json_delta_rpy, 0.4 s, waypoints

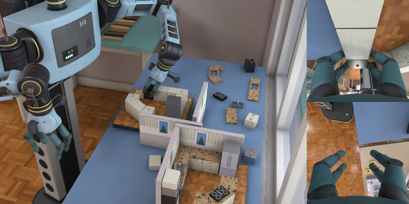R 326 -351 227, 0 0 -100, 99 16 0, 56, tips 19 -36 131, 19 36 131, -19 36 131, -19 -36 131. L 264 246 63, -41 -11 -91, 27 -96 0, 34, tips 19 24 131, 19 -26 131, -19 -25 131, -19 25 130. Base. Camera 950 -786 894, -44 68 -59, 84 54 0

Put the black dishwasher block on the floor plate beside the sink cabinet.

{"right": {"position": {"x": 0.6, "y": -0.1, "z": -0.2}, "rotation": {"roll": 0.1, "pitch": -0.1, "yaw": 0.0}, "thumb": {"thumb_x": 0.0, "thumb_y": -0.3, "thumb_z": 0.2}, "index": {"index_x": 0.0, "index_y": -0.7, "index_z": -0.9}, "middle": {"middle_x": 0.0, "middle_y": -0.2, "middle_z": 0.0}, "ring": {"ring_x": 0.0, "ring_y": -1.2, "ring_z": -0.1}}, "left": {"position": {"x": 1.2, "y": 0.6, "z": 4.1}, "rotation": {"roll": -0.1, "pitch": -0.1, "yaw": 0.0}, "grip": 0.44, "thumb": {"thumb_x": 0.0, "thumb_y": 9.6, "thumb_z": 0.1}, "index": {"index_x": 0.0, "index_y": -7.9, "index_z": 0.1}, "middle": {"middle_x": 0.0, "middle_y": -8.9, "middle_z": 0.0}, "ring": {"ring_x": 0.0, "ring_y": 8.6, "ring_z": 0.1}}}
